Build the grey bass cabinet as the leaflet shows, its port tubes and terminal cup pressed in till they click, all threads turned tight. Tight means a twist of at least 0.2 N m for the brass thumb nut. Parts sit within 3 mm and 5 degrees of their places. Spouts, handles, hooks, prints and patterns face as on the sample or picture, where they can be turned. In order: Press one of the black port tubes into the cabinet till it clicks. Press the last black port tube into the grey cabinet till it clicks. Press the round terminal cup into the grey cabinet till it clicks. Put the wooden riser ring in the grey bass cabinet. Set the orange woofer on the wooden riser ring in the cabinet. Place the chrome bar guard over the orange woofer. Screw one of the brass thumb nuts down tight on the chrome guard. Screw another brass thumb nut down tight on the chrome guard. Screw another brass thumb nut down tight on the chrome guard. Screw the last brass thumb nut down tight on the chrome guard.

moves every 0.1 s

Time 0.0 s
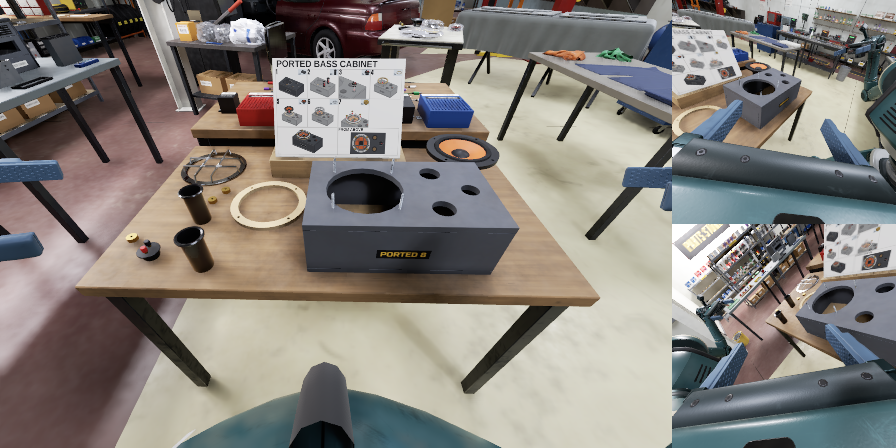C542 R568535303418529549557535574110e618586241 L431541303585523547547505412110e388594242 E498543

R500500500500500500480
R496502503500500499500
R489505507500500497500
R480509512500500495500
R471513518500500493500
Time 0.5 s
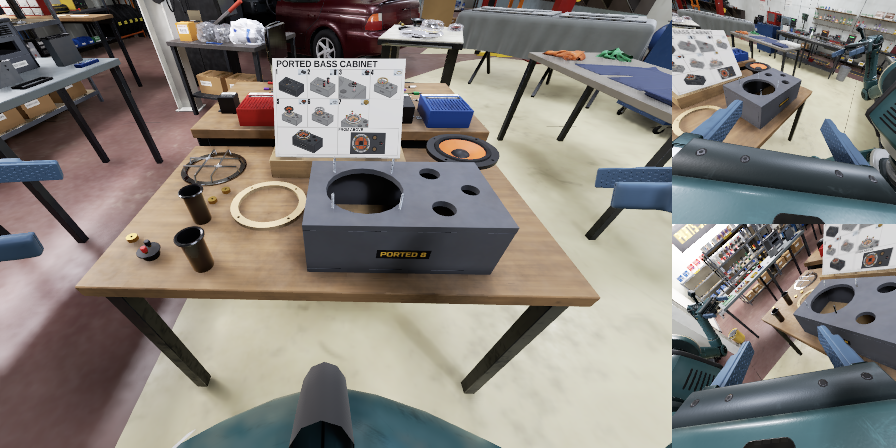C542 R561538307420534549559531574090e620584241 L431541303585523547547505412110e388594242 E498543

R464518523500501491500
R461522525500501490500
R464523523500500491500
R470521519500500492500
R473519516500500493500e516451511
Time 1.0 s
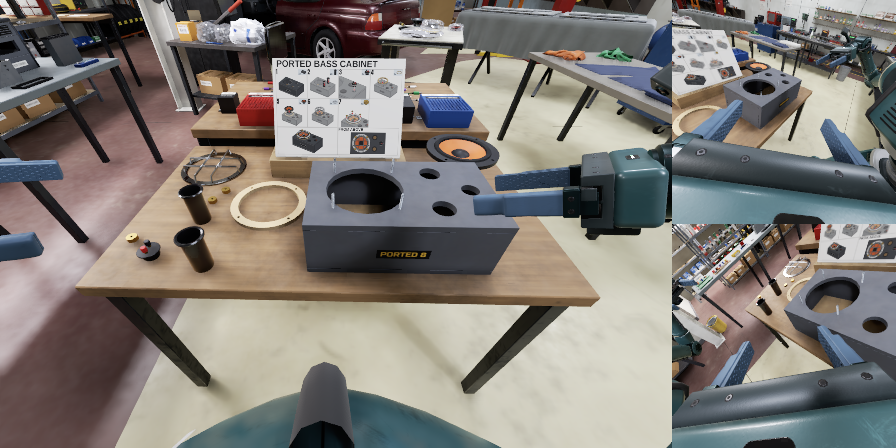C542 R543550318427547549563521574090e629567247 L431541303585523547547505412110e388594242 E498543

R476518514500500494500e512452513
R482515512500501496500e503477517
R486513511500501497500e493508524
R486512510500500496500
R485512510500500496500
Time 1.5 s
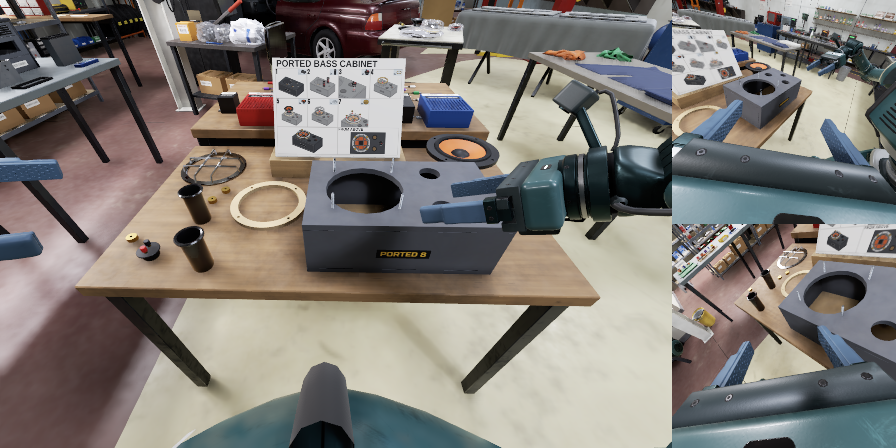C542 R533559324431553549565516574090e629559258 L431541303585523547547505412110e388594242 E498543

R480518513500500494500
R471526518500500492500
R465529522500501490500
R464530523500501490500
R468527520500501491500
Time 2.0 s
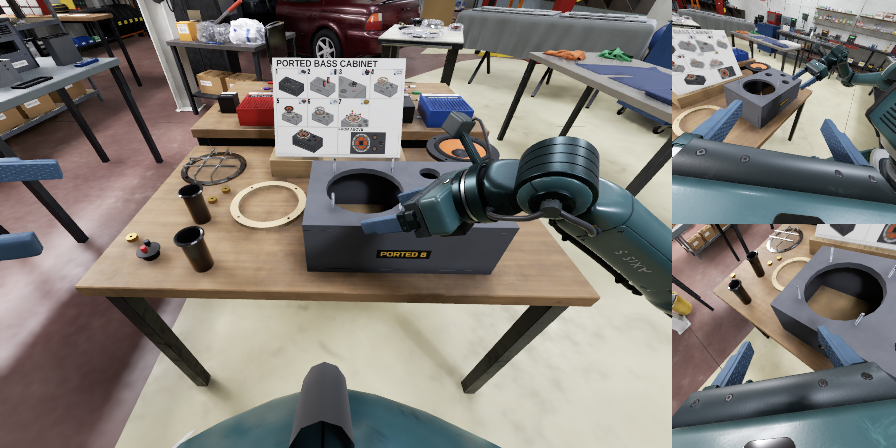C542 R517573335441564550567505574090e612573280 L431541303585523547547505412110e388594242 E498543

R474523516499500492500
R482516512499500495500
R489510507500500497500
R495505503
hold
